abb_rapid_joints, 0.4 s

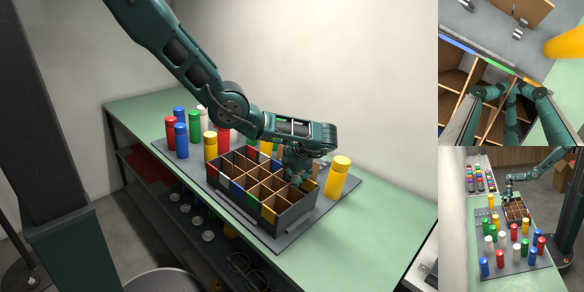R joints 35 32 44 41 -93 47, 511 -184 101, 24 3 -97, -1 -100 -4, 0, tips 0 -11 152, 5 3 151, -6 3 153. Torso joints 814. Base. Camera -94 -522 632, 54 66 -52, 78 -63 0
MoveAbsJ [34.9,32.4,43.8,41.1,-92.8,46.9], vmax, fine, tool0;
g_MoveTo 0.0;
Set_thumb [0.0,-10.6,152.3];
Set_index [5.0,2.9,150.6];
Set_middle [-5.6,3.2,152.6];
Set_torso [814.4];
Set_base [0.0,0.0,0.0];

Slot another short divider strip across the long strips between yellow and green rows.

MoveAbsJ [34.9,32.5,43.5,41.1,-92.7,46.9], vmax, fine, tool0;
Set_thumb [0.0,-11.6,152.3];
Set_index [6.1,3.0,150.7];
Set_middle [-6.7,3.3,152.7];
Set_base [-0.1,0.0,0.0];
